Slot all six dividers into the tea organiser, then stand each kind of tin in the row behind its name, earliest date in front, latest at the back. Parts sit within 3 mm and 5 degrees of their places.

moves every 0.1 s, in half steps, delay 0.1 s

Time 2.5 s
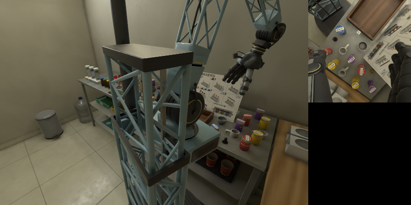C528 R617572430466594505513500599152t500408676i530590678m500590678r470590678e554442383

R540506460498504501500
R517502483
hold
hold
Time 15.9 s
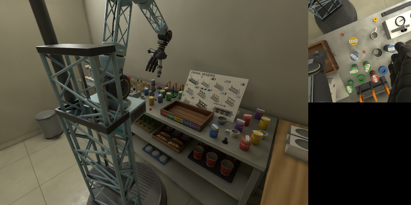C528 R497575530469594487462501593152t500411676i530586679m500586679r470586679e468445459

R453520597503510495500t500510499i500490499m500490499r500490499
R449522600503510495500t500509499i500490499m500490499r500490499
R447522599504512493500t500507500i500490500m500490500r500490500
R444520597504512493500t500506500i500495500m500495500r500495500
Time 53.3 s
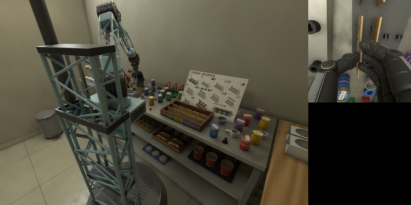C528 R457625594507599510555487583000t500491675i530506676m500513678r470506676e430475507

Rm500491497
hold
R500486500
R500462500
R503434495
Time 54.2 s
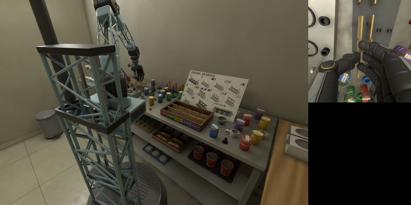C528 R460606589507599511554487583000t500491674i530505676m500513678r470505676e434462493

R566470419500480500500
R569488414500476500500i500499500m500489496r500499500
R569498414500474500500
R569500414499474502500
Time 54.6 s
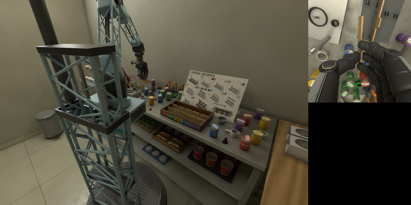C528 R474600572505599513540486590000t500491675i530504676m500513679r470505676e445453479

R569500414500474500500
R569500414500474500500t500508497i500499500m500487496r500499500
R569500414500474500500
R569500414500474500500
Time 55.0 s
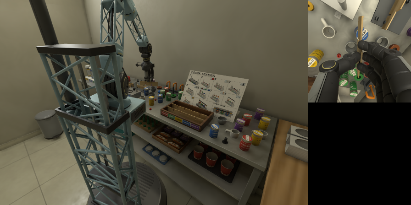C528 R488600553502599515522485597000t500491675i530504676m500513679r470504676e455448468

R570500412500474500500e533484456
R569500414500474500500
R569500414499474502500m500486494r500499499
R569500414499474502500
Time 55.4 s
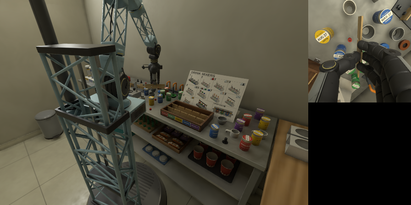C528 R503600535499599516502484599000t500491675i530503676m500513679r470503676e463444458

R569500414500474500500
R569500414500474500500
R569500414500474500500
R569502414500476500500
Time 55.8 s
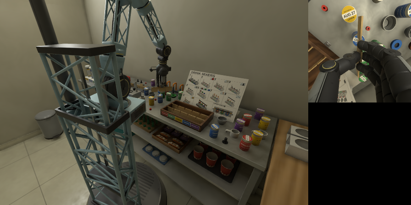C528 R518600516495599516483484597000t500491675i530503676m500513679r470502675e470443450

R569502414500474500500
R569500414500474500500
R570500415498474499500
R569500414497474501500
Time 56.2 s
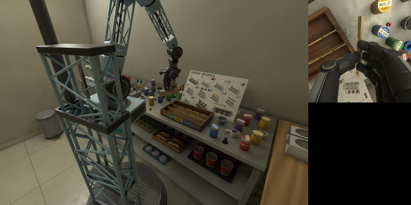C528 R532600497492598516465482592000t500491675i530503676m500513679r470502675e476443445

R569500414499474502500
R570500415500474500500
R569500414500474500500
R568500416498474499500
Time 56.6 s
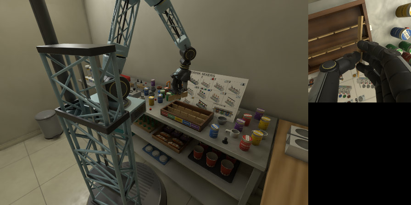C528 R547600479488598514448482583000t500491675i530503676m500513679r470502675e485445441

R568500416498474499500e541514494
R569504414499476502500e546518494
R568510416499476502500e554522491
R565520421500480500500
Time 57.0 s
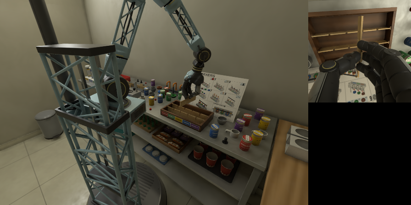C528 R562601460485598512433481572000t500491675i530503676m500513679r470502675e495449439

R552534432498488499500
R535546453498494499500
R518550478
R505540494
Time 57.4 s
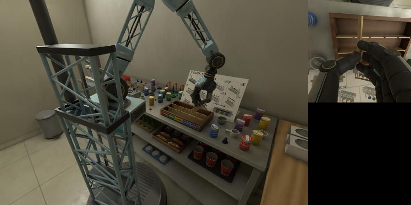C528 R572609448483598510427481566000t500491675i530503676m500513679r470502675e507455438

Rt500507497m500485493
R499504502
hold
hold
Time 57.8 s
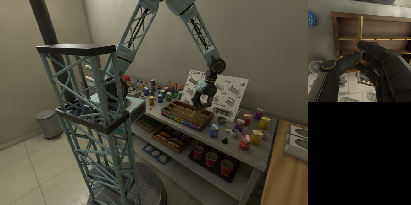C528 R572613447484598510427481566000t500491676i530503676m500513679r470502675e509456439

R502502501
R501504503
R501506503
R502506501
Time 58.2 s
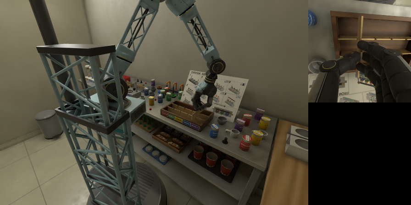C528 R572613448484598510428481566000t500491676i530503676m500513679r470502675e509456439

R502506501
R502506501
R503506504
R504506505
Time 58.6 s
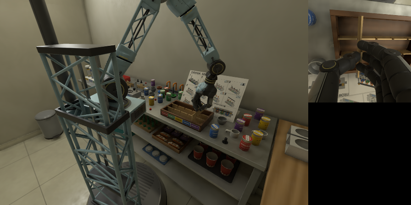C528 R573615448484598510428481566000t500491676i530503676m500513679r470502675e510457439

R504506505
R501508503
R499510502
R500510500
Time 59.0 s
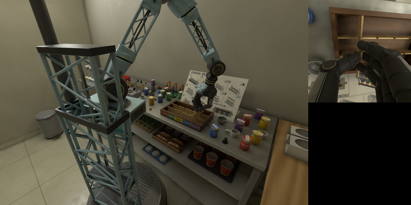C528 R573617449484598510428481566000t500491676i530503676m500513679r470502675e512458440

hold
hold
hold
R500506500502500496500
R498514499503502495500
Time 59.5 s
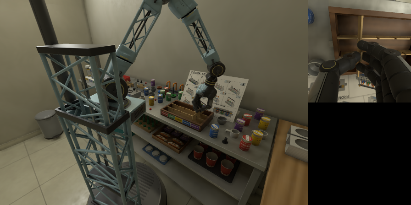C528 R573617449484598510427482566000t500491676i530503676m500513679r470502675e512458439

R497520496505502494500
R497524496508500493500
R497522496
R498520499
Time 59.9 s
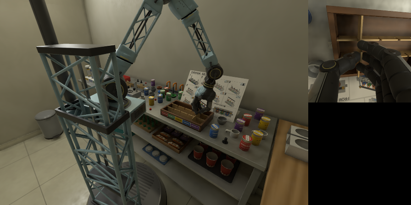C528 R572622448488598514427482566000t500491676i530503676m500513679r470502675e514459436

R500516500
R500514500
hold
hold
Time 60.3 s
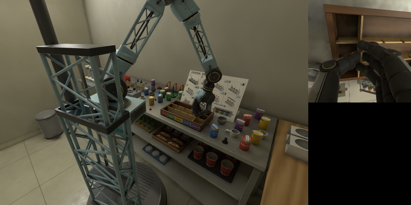C528 R572625448489598514427482566000t500491675i530503676m500513679r470502675e516460436

hold
Rt500505498i500499500m500488495
Rt500502499i500499500m500496498
Rt500499500i500501500m500501500
Rr500501500
Rt500499500i500502500r500502500
Rt500499500i500502500m500500499
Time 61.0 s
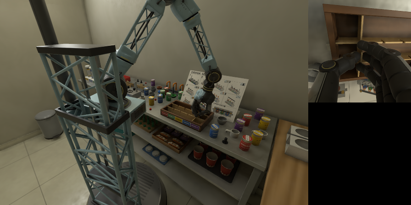C528 R572625448489598514427482566002t500490676i530504676m500515679r470503675e516460436

Rt500497499i500504500m500503499r500504500
Rt500492500i500509501m500506499r500508501
Rt500490500i500512502m500507500r500512502
Rm500504500r500511503
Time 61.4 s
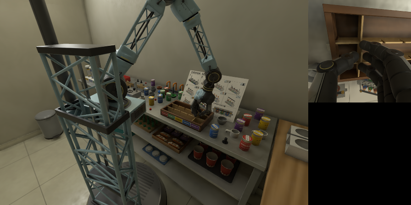C528 R572625448489598514427482566013t500483676i530512677m500520678r470511676e516460436

Rt500496500i500506501m500501500r500507502
Rm500498500r500504501
R500494500i500502500
R499470502m500498500
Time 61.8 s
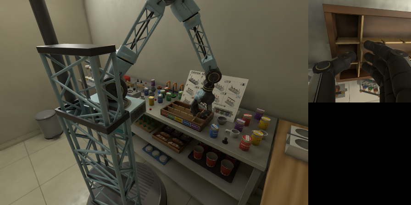C528 R572625448489598514427482566017t500480676i530518678m500520678r470518678e516460436

R494444508
R474436534500502500500
R455444562500508500500e432464524
R443464581499516502500e437472531
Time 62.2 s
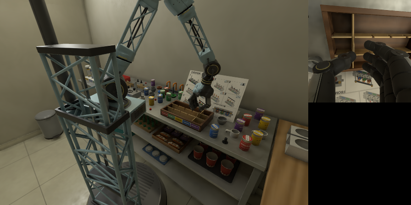C528 R567613455489598515429482568016t500480676i530518678m500519678r470518678e504453438

R438482587499520502500e447480529
R436496586499524502500
R434500590500526500500
R436500591502526501500
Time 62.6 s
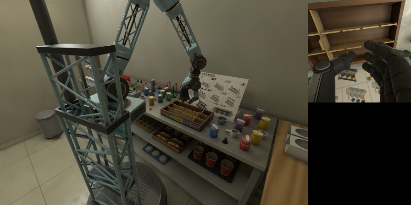C528 R554611474492598515442483579016t500480676i530518678m500519678r470518678e493449444

R436500591502524501500
R437498589502526501500
R434498590502526501500
R435500588501526503500
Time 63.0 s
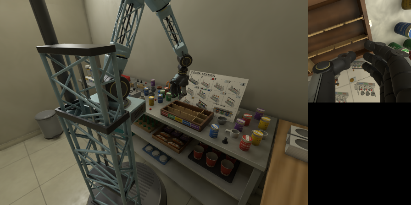C528 R540610493495598517458482589016t500480676i530518678m500519678r470518678e485447450

R437500589501526503500
R436500591500526500500
R434500590500524500500e457502541
R435500588502524501500e459504542
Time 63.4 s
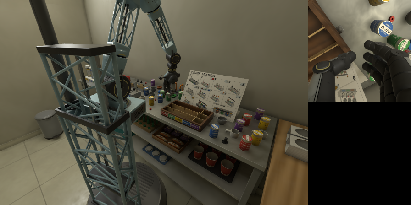C528 R526611513498598517476483596016t500480676i530518678m500519678r470518678e476447458

R439498585502524501500e467504535
R439498585502526501500e477504527
R437500589502526501500e485506526
R436500591502526501500e486510527
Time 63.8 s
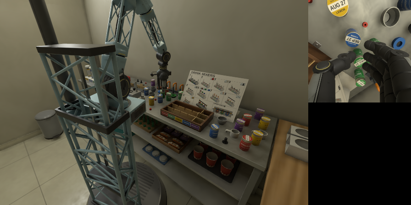C528 R513611532501598518494482598016t500480676i530518678m500519678r470518678e470448465

R435500588502526501500e485510530
R437498589502526501500e485512535
R437500589502526501500e484514539
R437500589502526501500e485518539
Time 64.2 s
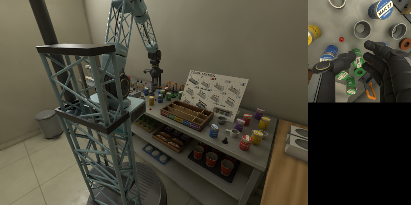C528 R499611551504598518513482597016t500480676i530518678m500519678r470518678e467451473

R439500585502526501500e479520541
R438498587502526501500e465522547
R437498589502526501500
R434500590502526501500
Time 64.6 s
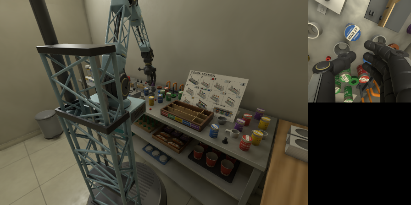C528 R486610570507598517532482593016t500480676i530518678m500519678r470518678e459456484

R435500588500526500500
R437500589500524500500
R436500591502524501500
R439502585502520501500
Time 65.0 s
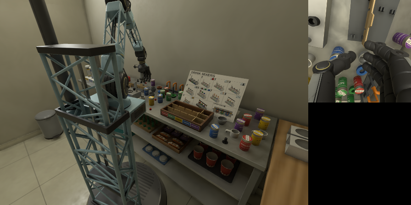C528 R472611589509598515549482585016t500480676i530518678m500519678r470518678e447463496

R446502576503514499500
R460510556503508499500
R477520533
R490518515
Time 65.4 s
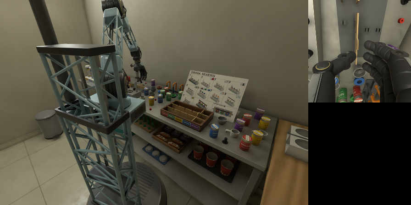C528 R463613602511598515555482581016t500480676i530518678m500519678r470518678e440470504

hold
hold
R501500498
hold
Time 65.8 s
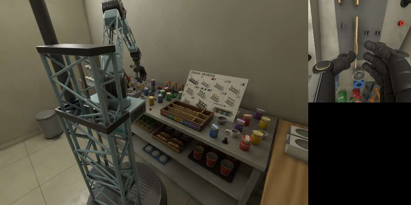C528 R462614602511598515555481581016t500480676i530518678m500519678r470518678e440471504

R501516498
R501536498
R501544498
R500538500
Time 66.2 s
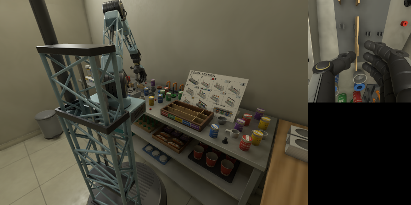C528 R462620602510598515555482581016t500480676i530518678m500519678r470518678e440474507

R500528500
R501524498
R501514498
hold
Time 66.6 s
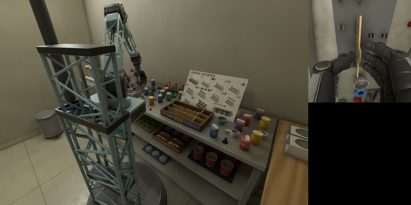C528 R462625602511598515555481581016t500480676i530518678m500519678r470518678e440476509

hold
R500500500t500502500i500498500m500497500r500497500
Rt500504500i500496500m500495500r500495500
Rt500504500i500496500m500495500
Rt500504500i500496500m500495500r500495500
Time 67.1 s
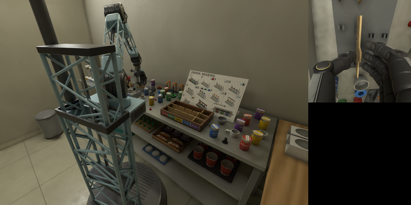C528 R462625602510598516555481581010t500482676i530516678m500516678r470515678e440476509

Rt500504500i500496500m500495500r500495500
Rt500504500i500496500m500495500r500495500
Rt500504500i500496500m500494500r500495500
Rt500499500i500495500m500499500
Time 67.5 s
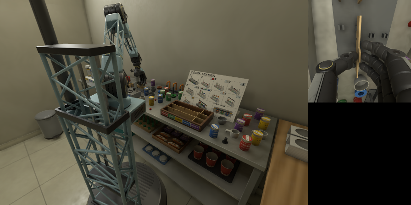C528 R462625602510598516555481581002t500486676i530512678m500511679r470510678e440476509

Rt500501500i500499500m500498499r500499500
Rt500504498i500500499m500496498r500499499
Rt500509496i500498498m500494497r500497498
Rt500512495i500496498m500492497r500495498
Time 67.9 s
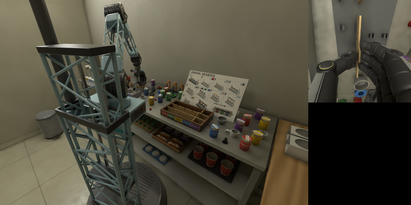C528 R462625602510598515555481581001t500486676i530509677m500510679r470507678e440476509

hold
hold
Rm500490496
Rm500489496r500498499
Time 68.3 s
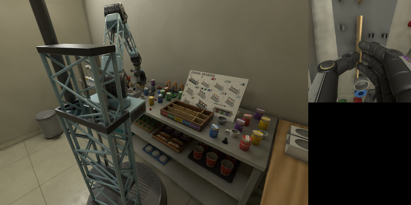C528 R462625602511598516555481581000t500489675i530506676m500511679r470504676e440476509

Rt500508497
R500490500
R500466500
R502440496
R508416488
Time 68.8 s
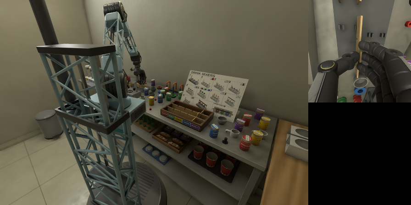C528 R462619602510598516555481581000t500489675i530506676m500511679r470503676e440473506

R518410473500496500500
R535422448499492502500
R550444429499486502500
R558466417500478500500i500499500m500488495
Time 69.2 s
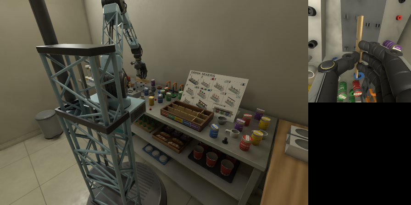C528 R469602592509598517550481584000t500489675i530505676m500511679r470503676e446461492

R561484412500474500500
R561496410497472501500
R561500410497472501500
R562500408499472502500
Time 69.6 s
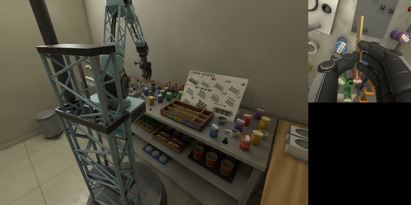C528 R482600573506598518532481593000t500489675i530505676m500511679r470503676e457453479

R565500407500472500500
R564500409500474500500e529478447
R561500412499474502500e519482454
R557500415499474502500e524484454
